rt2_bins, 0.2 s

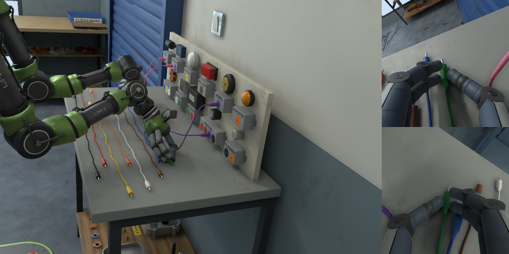R 586 -189 18, 14 -81 -57, -80 -43 43, 7, tips 0 -11 145, 12 14 146, -12 13 147. L 586 444 18, -10 82 -56, 89 -18 -42, 7, tips 0 11 144, 12 -13 147, -12 -13 147. Base. Camera 229 -1190 580, 35 85 -39, 93 -34 9

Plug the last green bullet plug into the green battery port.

0 127 128 126 126 136 128 250 128 128 128 128 126 128 128 128 128 127 128 126 127 136 128 250 128 128 128 128 130 128 128 129 128 128 128 128
